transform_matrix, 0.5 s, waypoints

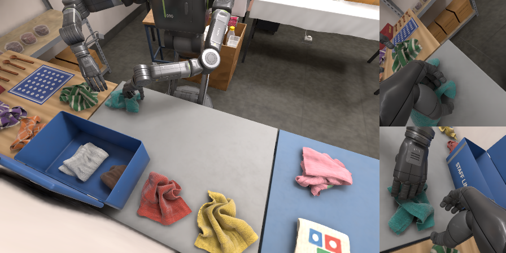R 494 -277 907, 0 0 -100, 71 70 0, 56, tips 15 11 124, 21 82 125, 4 82 125, -13 83 122, -28 85 109. L 450 -139 809, 0 0 -100, 28 96 0, 43, tips 15 -18 124, 21 -76 125, 4 -75 125, -13 -76 122, -27 -78 109. Base. Camera 1020 290 1514, -53 -13 -84, -23 97 0
right matrix: -0.699 0.715 -0.004 0.494 0.715 0.699 -0.001 -0.277 0.002 -0.004 -1.000 0.907; gripper: 0.056; thumb: 0.015 0.011 0.124; index: 0.021 0.082 0.125; middle: 0.004 0.082 0.125; ring: -0.013 0.083 0.122; little: -0.028 0.085 0.109
left matrix: -0.959 0.284 -0.001 0.450 0.284 0.959 0.004 -0.139 0.002 0.003 -1.000 0.809; gripper: 0.043; thumb: 0.015 -0.018 0.124; index: 0.021 -0.076 0.125; middle: 0.004 -0.075 0.125; ring: -0.013 -0.076 0.122; little: -0.027 -0.078 0.109
base: 0.000 0.000 0.000

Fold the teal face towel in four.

left matrix: -0.959 0.284 -0.002 0.450 0.284 0.959 0.004 -0.139 0.003 0.004 -1.000 0.809; gripper: 0.034; thumb: 0.016 -0.025 0.124; index: 0.021 -0.071 0.125; middle: 0.004 -0.072 0.125; ring: -0.013 -0.069 0.122; little: -0.027 -0.071 0.109
